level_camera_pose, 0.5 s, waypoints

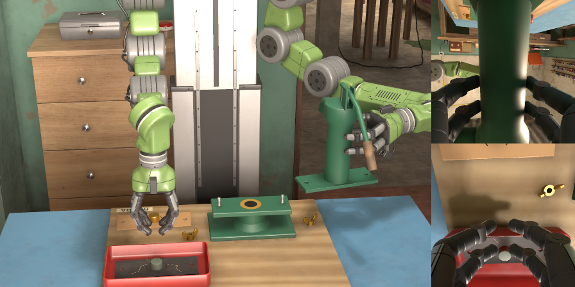R -141 778 1321, -2 100 -1, 100 2 7, 14, tips 19 -16 147, 18 15 147, -18 15 147, -18 -16 147. L 281 629 1449, -93 10 -36, 37 1 -93, 51, tips 19 32 146, 18 -34 146, -18 -34 146, -18 33 146. Base. Camera 864, 0 40 91, 100 1 0
R465695580498600499600502507014t500500500i500500500m500500500r500500500 L570657612407510464537501407051t500500500i500500500m500500500r500500500 B500500500

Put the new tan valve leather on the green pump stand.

R461697610499600500600501507014t500501500i500500499 L570656612407509464537500407036t499472490i500541483m500541483r500459484
